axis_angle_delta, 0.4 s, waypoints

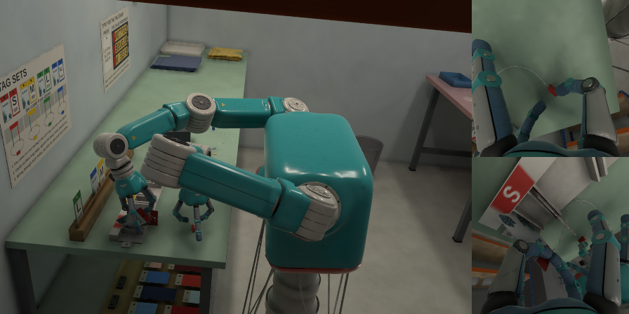R 463 60 74, -40 3 -92, -92 -3 40, 0, tips 0 -6 112, 75 0 122, 0 6 112, -76 0 122. L 333 15 29, 0 0 -100, -95 -30 0, 25, tips 0 19 111, 96 0 109, 0 -19 111, -94 0 111. Base. Camera 224 1045 788, 0 -89 -46, -100 -4 8

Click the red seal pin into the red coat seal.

right position: 0.0 0.0 0.0; thumb: 0.0 0.6 -0.5; index: 0.0 0.0 0.0; middle: 0.0 -1.0 -0.8; ring: 0.1 0.0 0.0
left position: 0.0 0.1 -2.4; rotation: -0.70 -0.67 -0.22 0.1; gripper: 2.5; thumb: 0.0 0.0 0.0; index: 0.0 0.0 0.0; middle: 0.0 0.0 0.0; ring: -0.3 0.0 -0.3
base: 0.0 0.0 0.0
